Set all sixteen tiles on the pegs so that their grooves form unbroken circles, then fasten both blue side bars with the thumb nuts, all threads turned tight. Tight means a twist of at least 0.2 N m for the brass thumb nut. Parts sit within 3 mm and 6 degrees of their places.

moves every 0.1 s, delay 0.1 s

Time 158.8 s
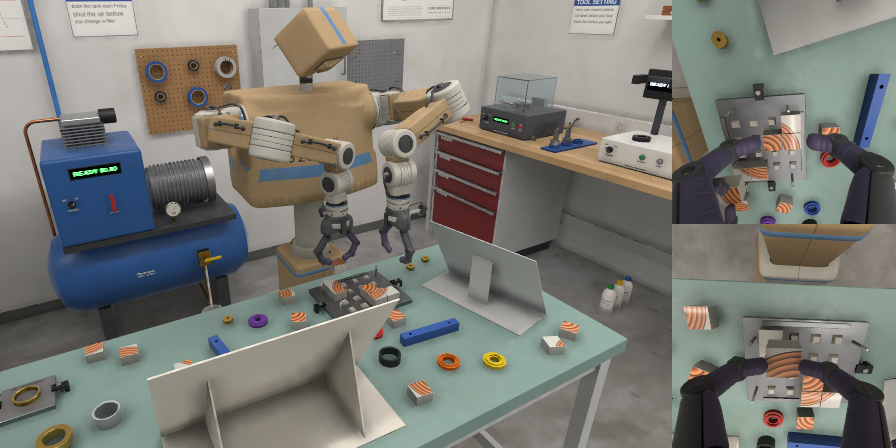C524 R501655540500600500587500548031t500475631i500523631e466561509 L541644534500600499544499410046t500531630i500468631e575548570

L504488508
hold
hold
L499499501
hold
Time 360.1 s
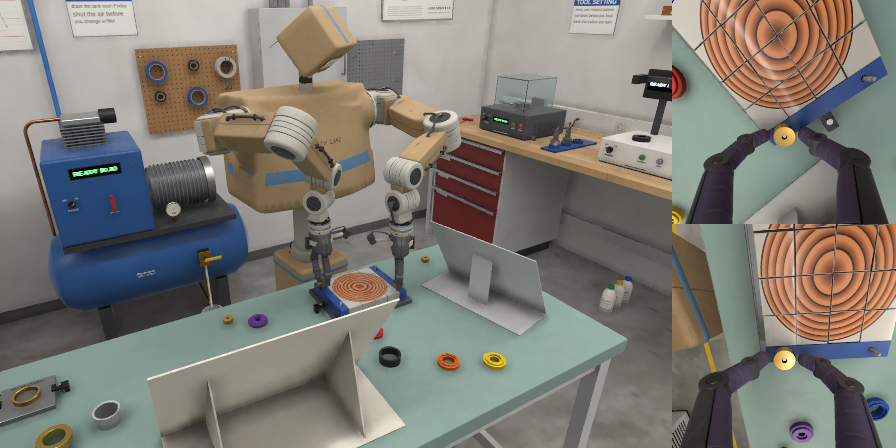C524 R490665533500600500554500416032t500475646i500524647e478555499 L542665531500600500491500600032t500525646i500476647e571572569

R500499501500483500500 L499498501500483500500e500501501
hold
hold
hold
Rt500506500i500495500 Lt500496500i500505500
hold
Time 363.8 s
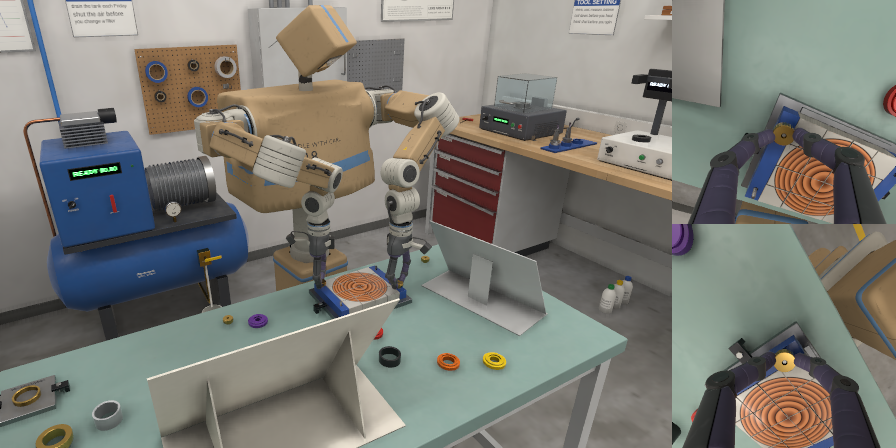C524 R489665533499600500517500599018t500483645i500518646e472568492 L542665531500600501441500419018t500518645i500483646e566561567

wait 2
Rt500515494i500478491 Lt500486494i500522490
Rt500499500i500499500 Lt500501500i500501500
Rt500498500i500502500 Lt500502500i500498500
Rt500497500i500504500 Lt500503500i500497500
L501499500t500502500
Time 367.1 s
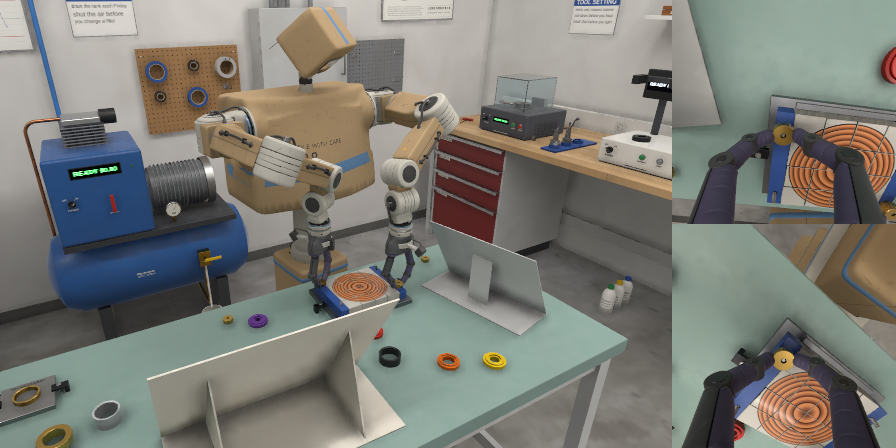C524 R490665533500600500542499591018t500482645i500517646e471568492 L542665531500600500422500438018t500517644i500482645e566561567

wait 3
R499497501
hold
hold
R499498501499506500500 L500498500500505500500e502504500
R499498501500511500500 L500498500500510500500e503505500
R500498501500512501500 L500498501500511500500
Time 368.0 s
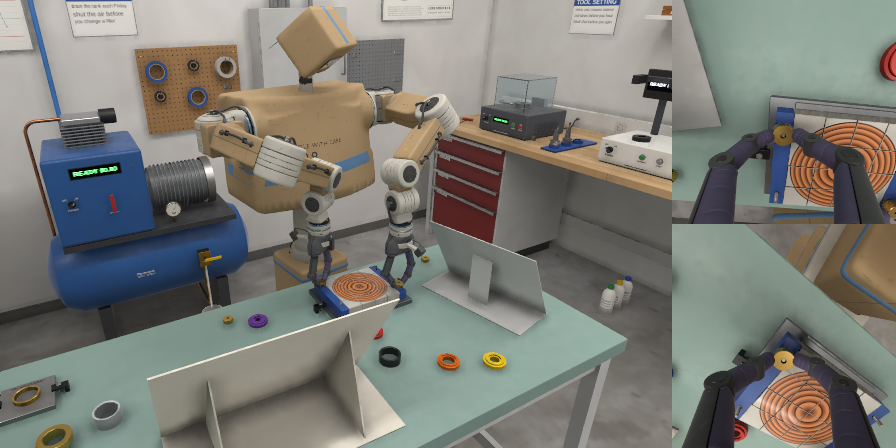C524 R490665533500600500548500588018t500482645i500517646e471568492 L542665531500600500418500443018t500517644i500482645e567562567

R500498501500509500500 L500498501500509500500
R499497501500505500500 L499498501499506500500
hold
hold
R500498501499506500500 L499498501500506500500
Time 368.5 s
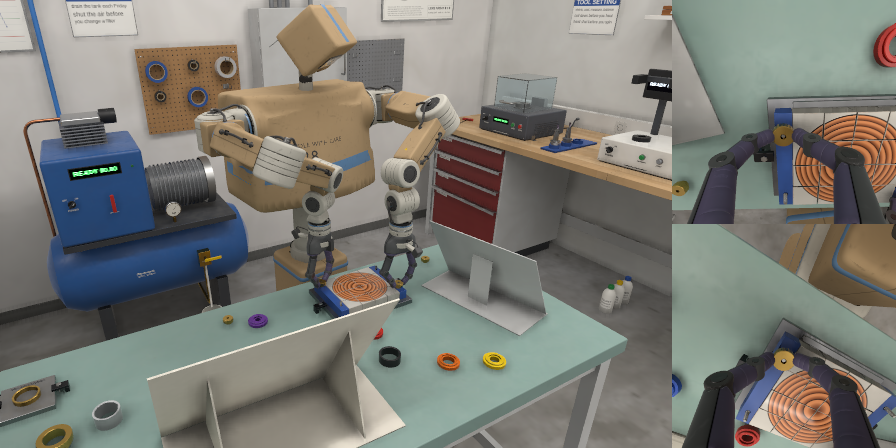C524 R490665533500600500555500583018t500482645i500517646e471568492 L542665531500600500413500450018t500517644i500482645e567562567

R500498501499511500500 L499498501500511500500
R500497501500512500500 L499498501500512500500
R500498501500509500500 L499498501500510500500
R499498501500506500500
hold
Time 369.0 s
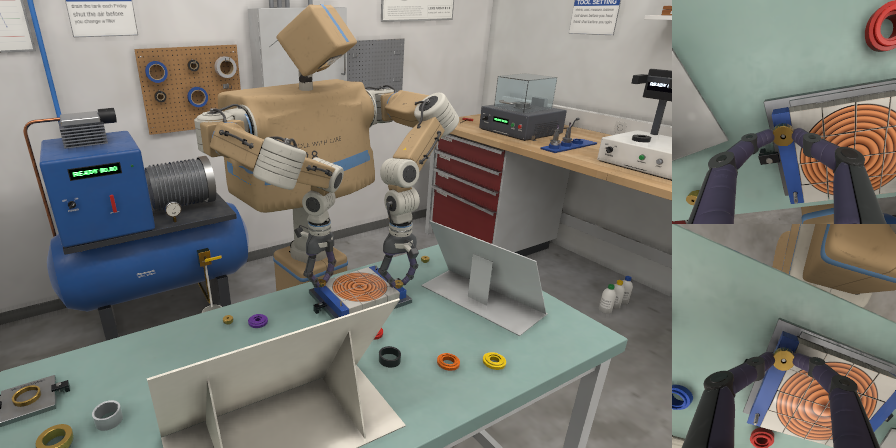C524 R490665533500600500568500574018t500482645i500517646e471569492 L542665531501600500407501464018t500517644i500482645e566561566

hold
Rt500522490i500468483
Rt500508497i500488496
Rt500499500i500501500
Rt500497500i500503500
Rt500497500i500503500
hold
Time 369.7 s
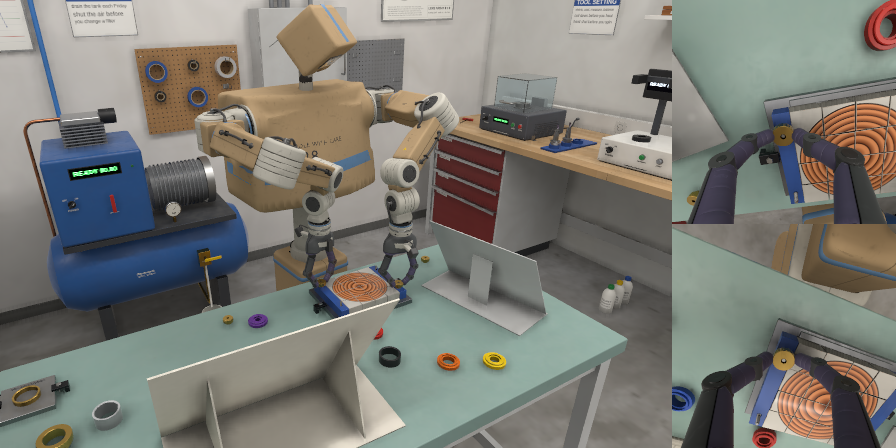C524 R490665533500600500568500573025t500478646i500520646e471569492 L542665531501600500407501464018t500517644i500482645e566561566

hold
Ri500502500
Rt500499500
hold
Ri500501500
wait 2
Rt500504500i500495500
hold
Rt500504500i500495500
Rt500499500i500498500
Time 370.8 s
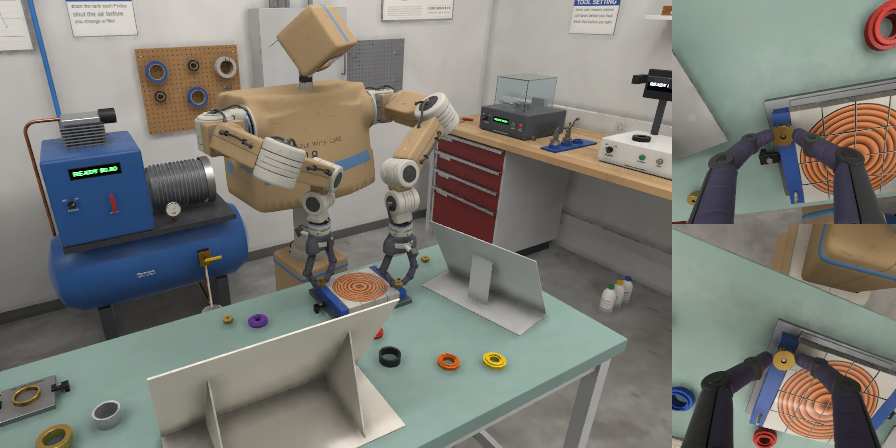C524 R490665533500600500568500573022t500480646i500519647e471569492 L542665531501600500407501464018t500517644i500482645e566561566

Rt500510497i500484494
Rt500521491i500469485
Rt500529485i500460475
Ri500461476
R500498501500502500500t500528486i500460476
R500498501500507500500
R500498501500511499500
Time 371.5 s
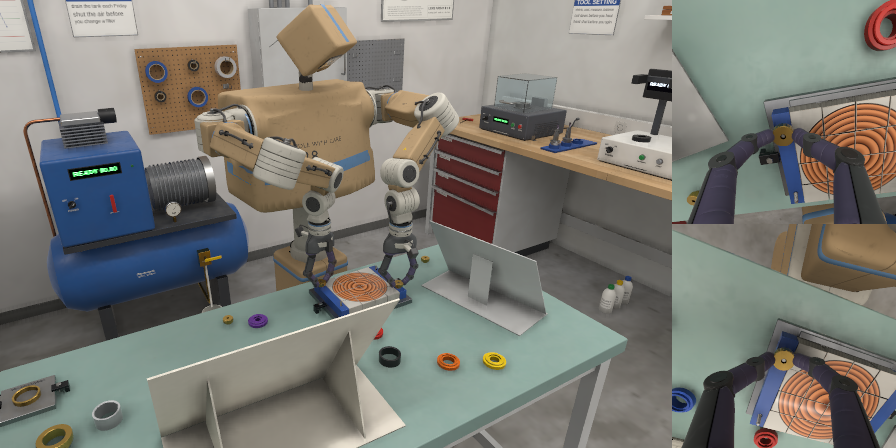C524 R490665533500600500571500570018t500482645i500517646e471569492 L542665531501600500407501464018t500517644i500482645e566561566

R500498501500512499500
R500498501500512500500
R500498501500512500500
R500498501500510500500
hold
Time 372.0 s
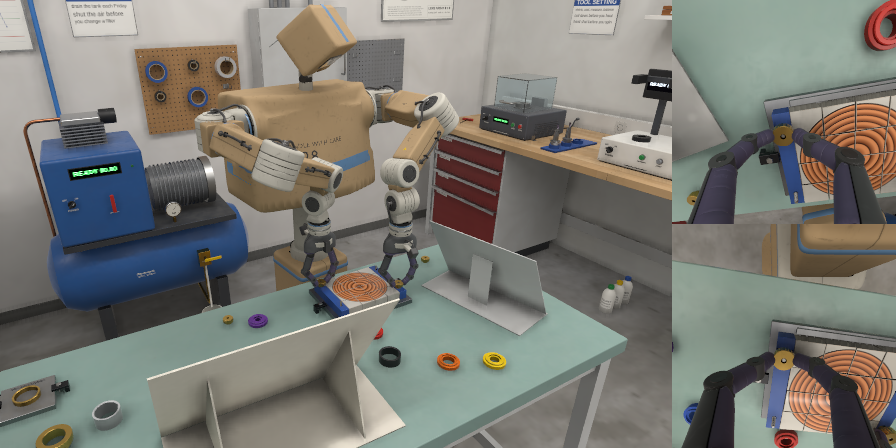C524 R490665533500600500584500555018t500482645i500517646e471570491 L542665531501600500407501464018t500517644i500482645e566561566

hold
Rt500522490i500468484 Lt500480491i500531485
R499497501t500508497i500488496 L499497501t500493498i500511497
Rt500499500i500501500 Lt500501500i500499500
Rt500497500i500503500 Lt500503500i500497500
Rt500495500i500504500 L500498501t500505500i500496500
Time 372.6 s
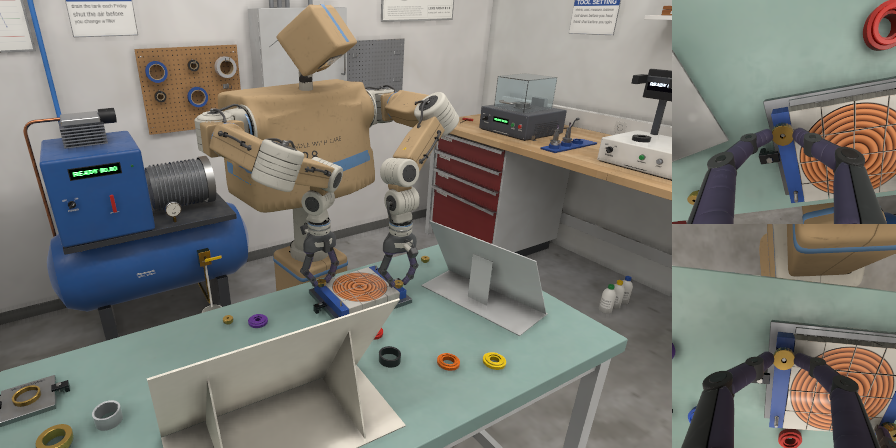C524 R490665533500600500584500554023t500480645i500520647e470570491 L542665531500600500407500464024t500519645i500479646e566560566

R500498501t500491500i500509499 L500498501500501500500t500509501i500494500
R500493501t500493501i500508500 L500494502t500507501i500494500
R499488501i500505500 L500488503i500496500
R495482496499497500500 L500480507500498500500t500502500
R489478487499493500500 L499475513500494500500
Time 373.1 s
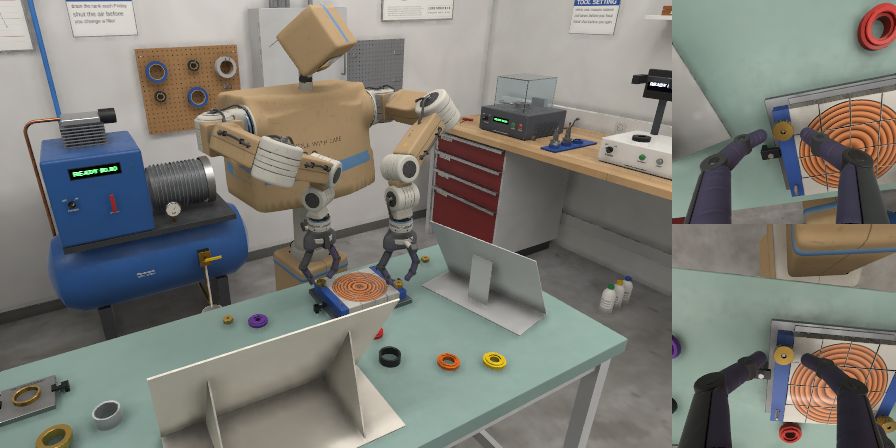C524 R489660532500600500584500555039t500471646i500528646e470566491 L542660532500600500407500464038t500527646i500472646e567557568

R479482473500485500500 L497473529500486500500
R469488459500478501500 L496473546500478500500
R463494452500475501500 L495475555501474500500
R462497450500474500500e429492479 L497479559501471500500
R462499451500473500500 L504484560501468500500
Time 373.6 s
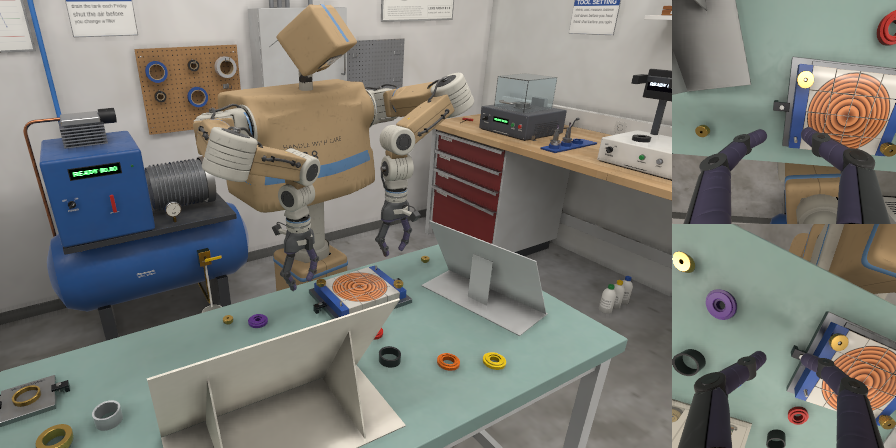C524 R474655511500600500558499582039t500471646i500528646e442559478 L540647554500600499427499431039t500528646i500472646e579548577

R463498451499472500500 L513489560502464500500
R464498452499474501500 L527496553502461501500e532496532
R467499456499476501500 L540504544501460501500
R474499465499480500500 L549511534501461500500
R481499475499485500500 L554515527502463500500
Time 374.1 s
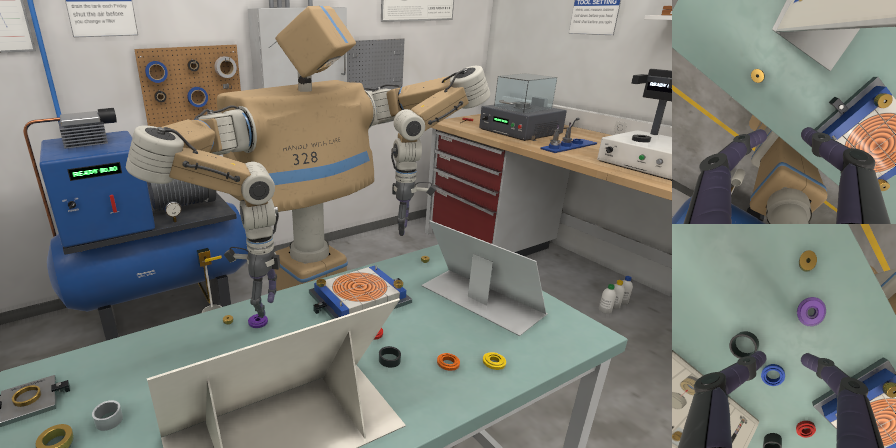C524 R457655486501600501517499599039t500471646i500528646e410559478 L556647579500600499489499401039t500528646i500472646e598548597

R490498487 L552515522501466500500
R496498497499497501500 L549514520500469499500
L539511516500475499500
R500499501499500500500 L528508511501482499500
L514504506500491499500
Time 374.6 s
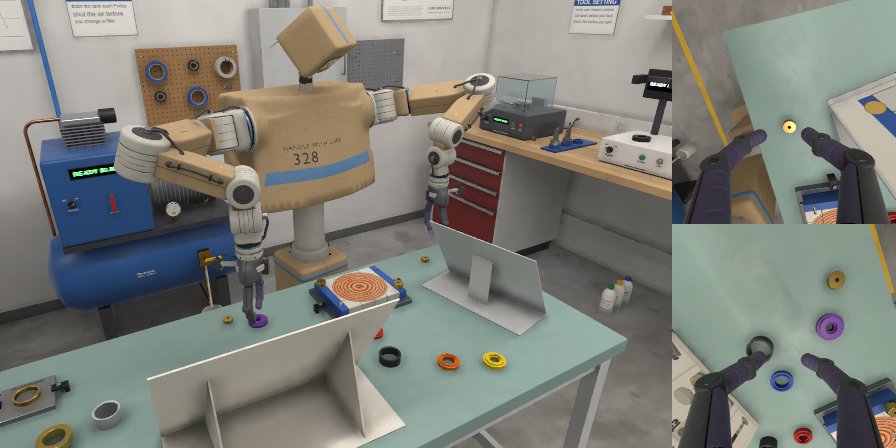C524 R454655483500600500510500600039t500471646i500528646e407559478 L579654588500600500539500408039t500528646i500472646e608556622

hold
L500498501
hold
B499500498
B493502488
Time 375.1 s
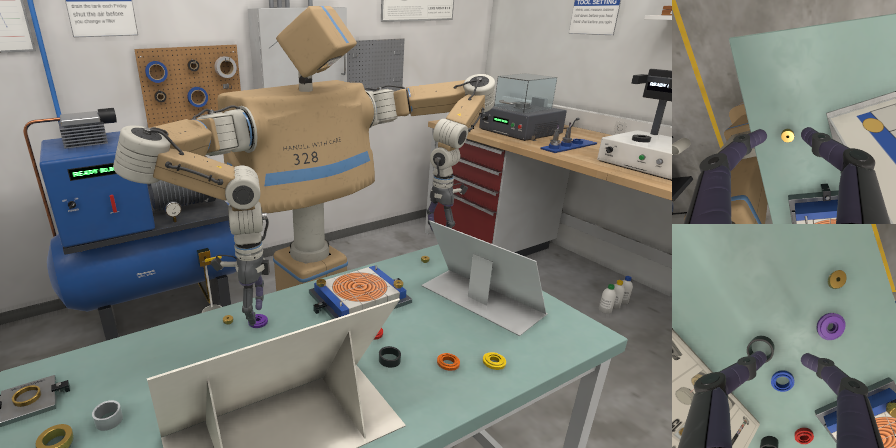C524 R453655483500600500510500599039t500471646i500528646e407560479 L580655589500600500540500408039t500528646i500472646e609556624

L499499501 B482507471
L498499503500500500500 B472512456
B467513450
B470512454
B478508467
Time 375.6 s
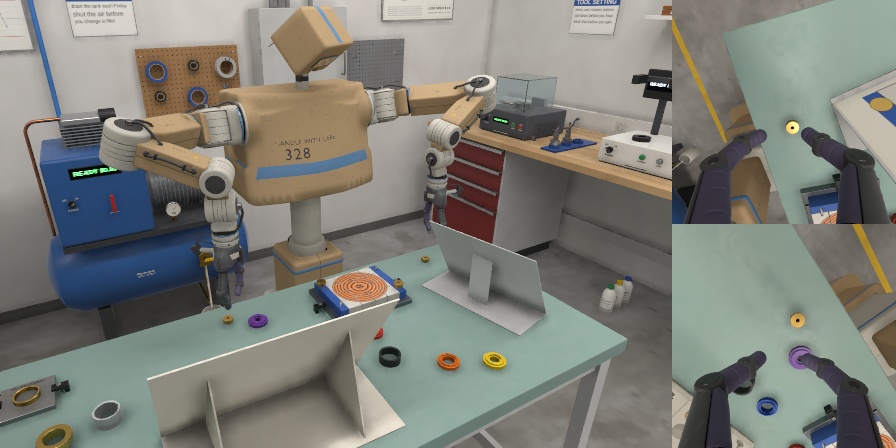C524 R434654503501600499525500597039t500471646i500528646e387560505 L574654589500600500527500404039t500528646i500472646e608556618

B490503485
hold
hold
hold
hold
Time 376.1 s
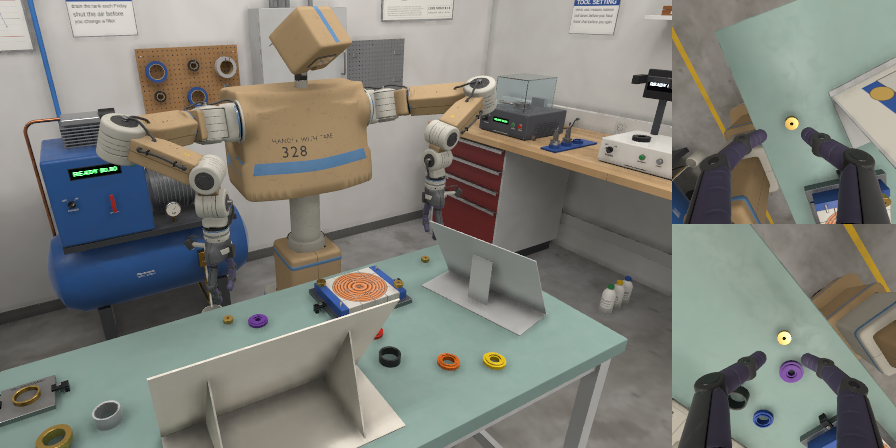C524 R431655505500600500527500596039t500471646i500528646e384560509 L574655587500600500524500403039t500528646i500472646e608557617

R499498504
hold
hold
hold
hold
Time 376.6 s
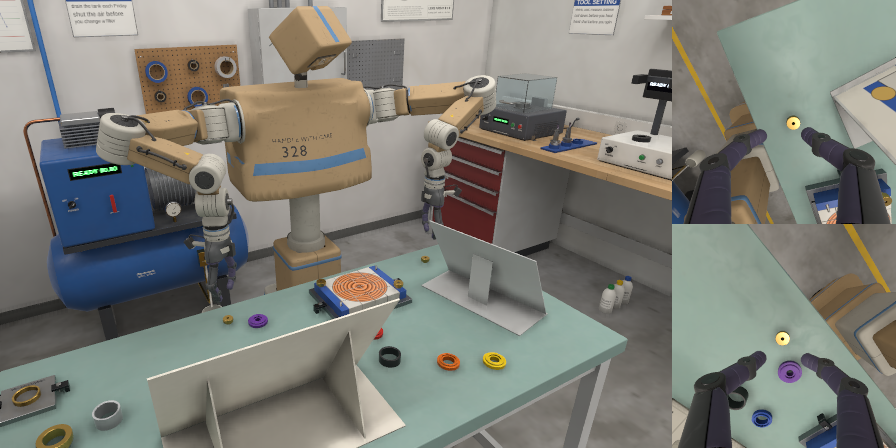C524 R431655505500600500527500596039t500471646i500528646e384560509 L574655588500600500524500403039t500528646i500472646e608557617

hold
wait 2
R500513500 L495511494e498513489
R500526499 L490524488e495524479
R500530499 L491528488
R499527500 L493527492
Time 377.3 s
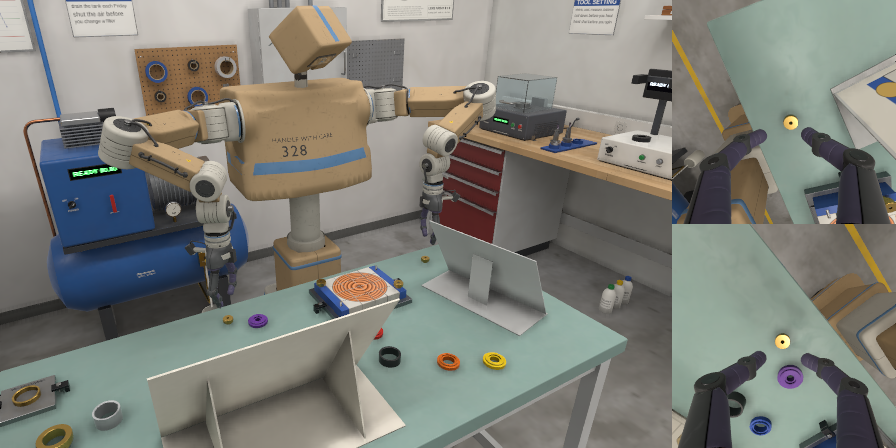C524 R431662505500600500527500596039t500471646i500528646e387564508 L571662585500600501524501403039t500528646i500472646e606564611

R499521502 L496523497
R500516503 L499518500
R500511502 L500513502
R500508501 L500510502
R499506501 L500506501
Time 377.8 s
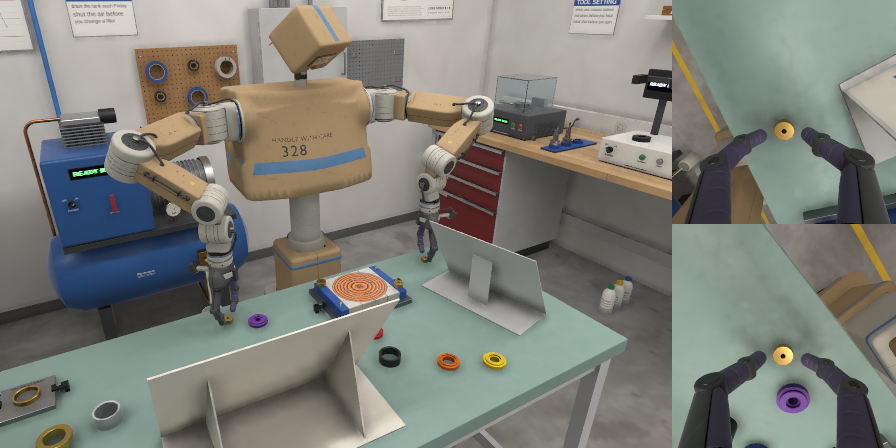C524 R431673505500600500527500596039t500471646i500528646e388570507 L570672583500600500524500403039t500528646i500472646e605571608

R500504501 L500504501
hold
R500499501 L499500501
hold
hold
hold
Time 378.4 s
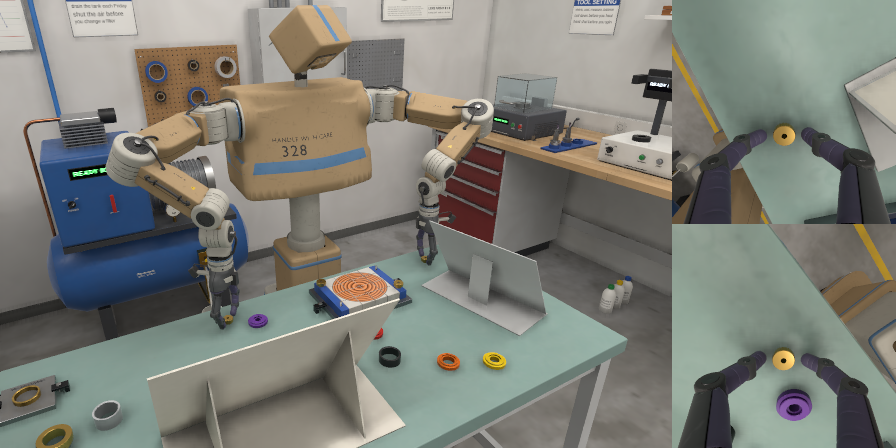C524 R431674505500600500527500596039t500471646i500527646e389571507 L570674583500600500524500403039t500528646i500472646e605572608

Rt500506500i500495500 Lt500496500i500505500
hold
Rt500506500
Rt500506500i500495500 Lt500496500i500505500
Rt500506500
Rt500506500i500495500 Lt500496500i500504500
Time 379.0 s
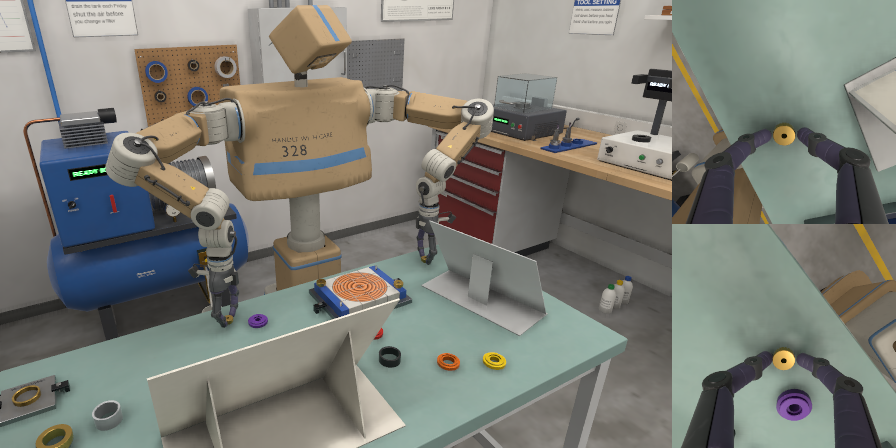C524 R431674505500600500527500596024t500480647i500521647e388571507 L570674583500600500524500403026t500522645i500479646e605572608

Rt500502499i500499500 Lt500496500i500505500
Rt500505498i500493498
Rt500509496i500486495 Lt500499500i500504499
Rt500511496i500483494 Lt500495498i500509496
Lt500491497i500515494
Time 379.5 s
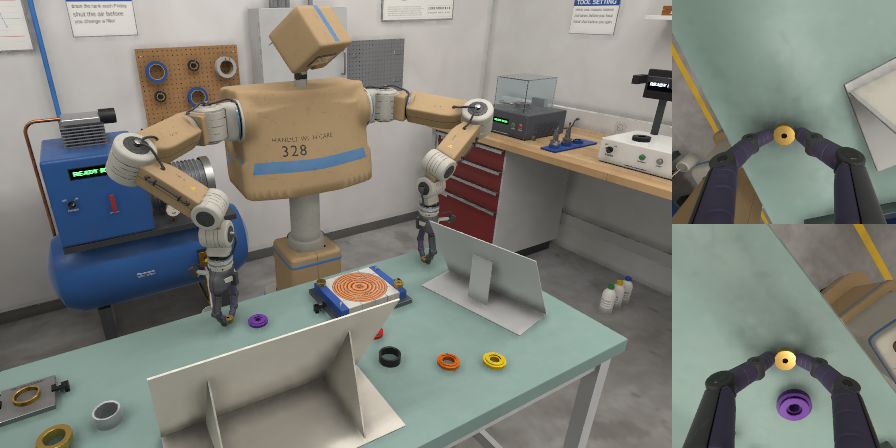C524 R431674505500600500527500596021t500482646i500520646e388571507 L570674583500600500524500403022t500520646i500482646e605572608

Rt500511496i500483494 L500499501t500490496i500515494
R500496501i500484494 L500496501t500489496i500515495
R500490501 L500490501
R500482501 L500482501
R500474501 L500474501
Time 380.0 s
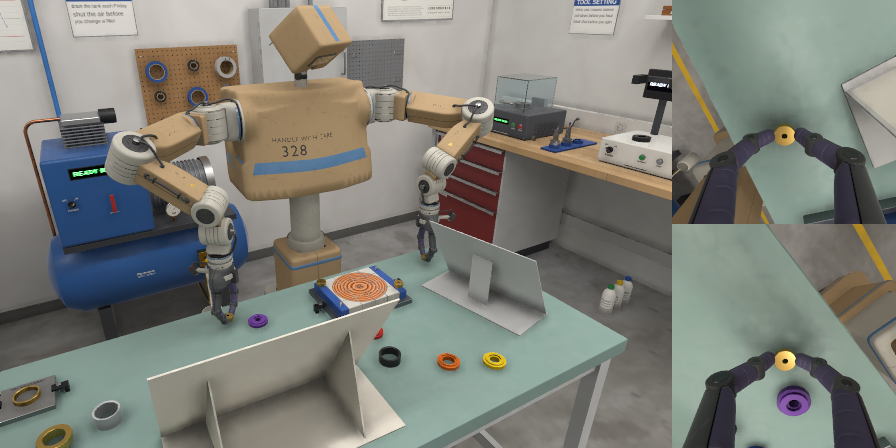C524 R431671505500600500527500596020t500482646i500520646e388569508 L570671583500600500524500403020t500519645i500482646e605570609

R506467501500491500500 L495466498500490500500
R518461502500476500500 L487461493500475500500
R530467502500462501500e528477491 L480467487500461500500e488478480
R538479501500452501500e540482489 L476480483501451500500e483486472
R540491502500447501500e544489490 L474492483501446500500e481496470
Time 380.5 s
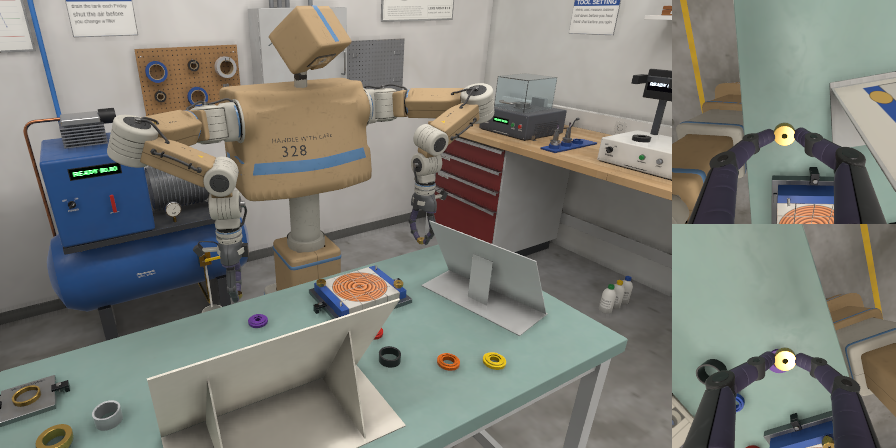C524 R443655505500600500476500597020t500482646i500520646e397558505 L563655578500600500570500429020t500519645i500482646e601559602

R541496502500446500500e543493493 L472496483500445500500e481501471
R541498503500445500500e544495495 L472498483500444500500e479503473
R541498503500445499500e544496498 L472499483500445501500e478504476
R542498503500445499500e542495501 L472498483499445501500
R542498503500445499500 L472498482499444500500e476499477
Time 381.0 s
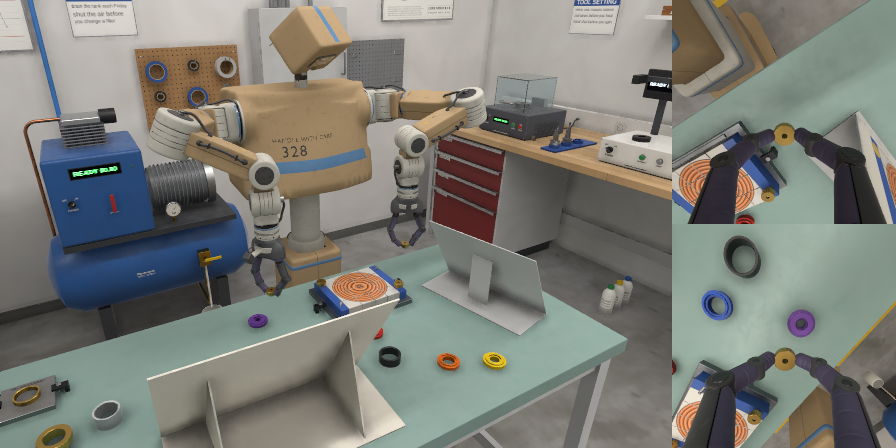C524 R465655506500600500405500530020t500482646i500519646e420555504 L548654567500600500597500522020t500519645i500482646e590561588

R541498503500446500500 L473499483500445500500e474497478
R542498502500445499500 L472498482500444501500e475502481
R541498502499445499500 L473498483499445501500e477506484
R541498502499444499500 L474498484500448500500
R540498503500446499500 L478498487500455500500e480503488
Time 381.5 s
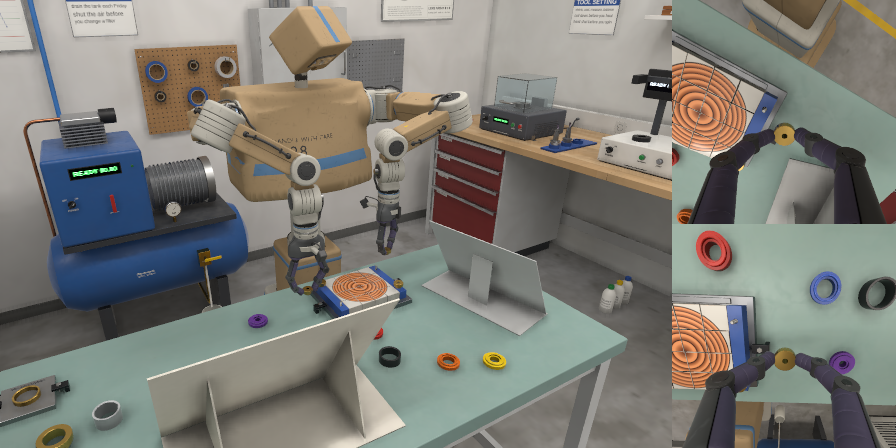C524 R487654507499600500424500435020t500482646i500519646e443552510 L534654557500600501534499594020t500519645i500482646e577562577

R538498503500449499500e536504517 L483498490499465500500e483497491
R532498502499457499500e530505515 L490498495499479500500e491496496
R525498502499466499500 L495498498499491500500
R514499502500479500500
R505498501500491500500
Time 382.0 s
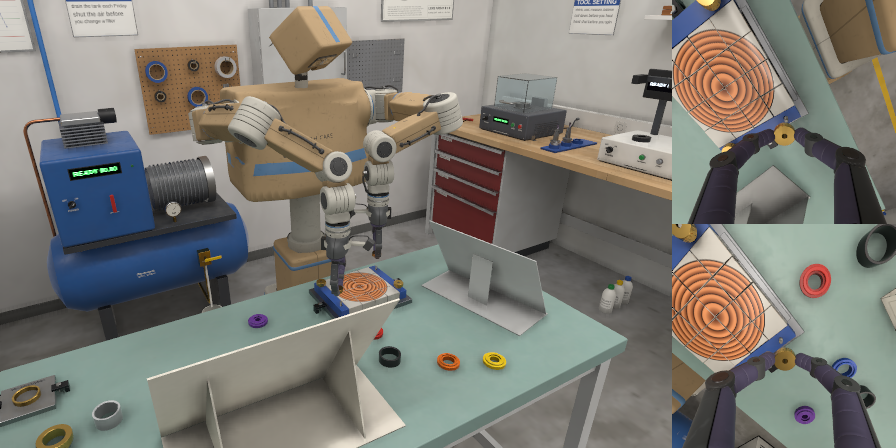C524 R503654508499600500485500401020t500482646i500519646e457553518 L529654554500600500499500600020t500519645i500482646e572561574

R500499501
hold
hold
L500499501
hold
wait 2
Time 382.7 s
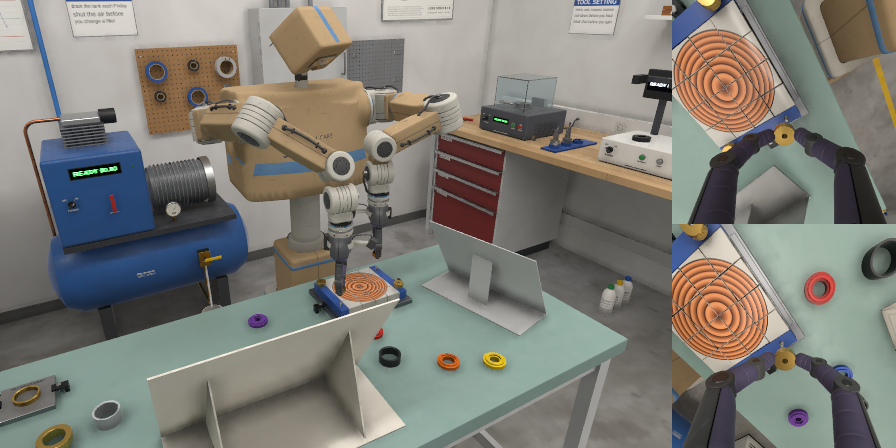C524 R503654508500600500487500401020t500482646i500519646e457553518 L529654554500600500499500600020t500519645i500482646e572561574

R495504503 L503504502
R491509504 L507509503
R491510504 L507510503
R493506503 L505507502
R495504503 L504505502
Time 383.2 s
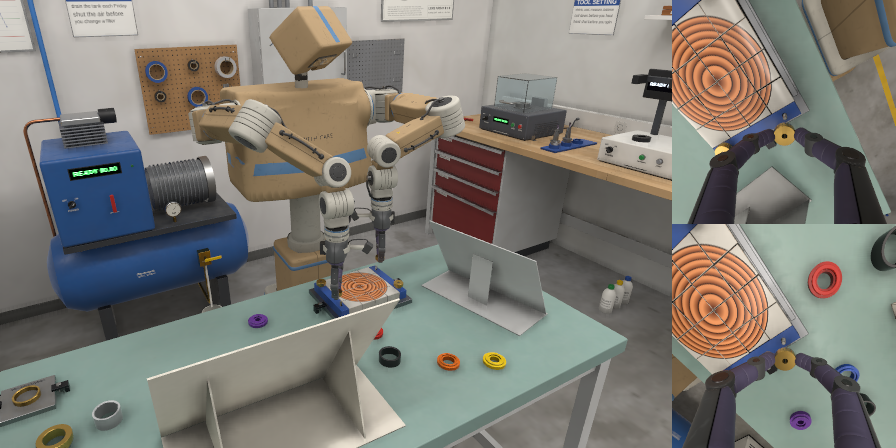C524 R500658509500600500487500401020t500482646i500519646e456555517 L532658555500600500499500600020t500519645i500482646e574564575

R496503503 L503503502
R497501502
hold
hold
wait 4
R505500500 L494500501
